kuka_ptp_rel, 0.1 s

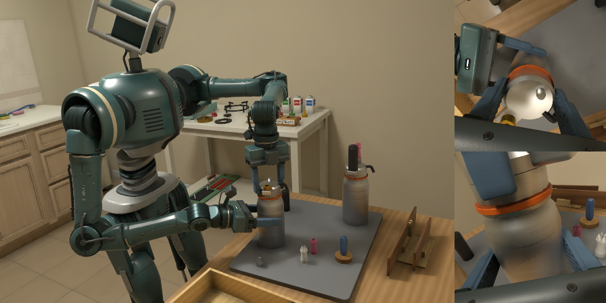R joints 2 18 -33 108 -139 20 -25, 466 1 104, 70 69 -17, 70 -71 1, 74. L joints 91 14 -93 88 -89 86 -148, 460 3 191, 0 -1 -100, 66 75 -1, 61. Torso joints 476. Base. Camera 909 -864 631, -52 79 -32, 85 53 -9

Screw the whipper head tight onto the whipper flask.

R: GRIP(65.7)
L: GRIP(51.5)
